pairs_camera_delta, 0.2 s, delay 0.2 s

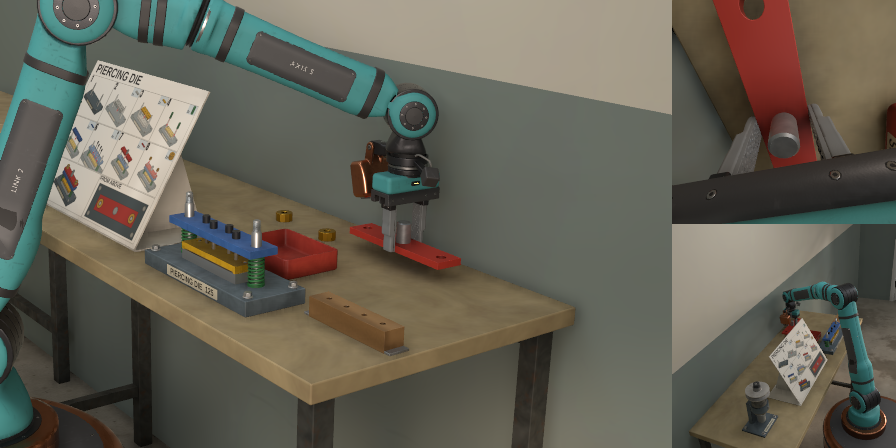R 114 29 1898, -3 96 28, -81 14 -57, 50. Base. Camera 590, 3 -96 -28

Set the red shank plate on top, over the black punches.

position x=-86 y=-45 z=-55 rotation rx=+0.1 ry=-0.5 rz=-0.4 grip=-10 | base forward=+0 left=+0 turn_left=+0.0
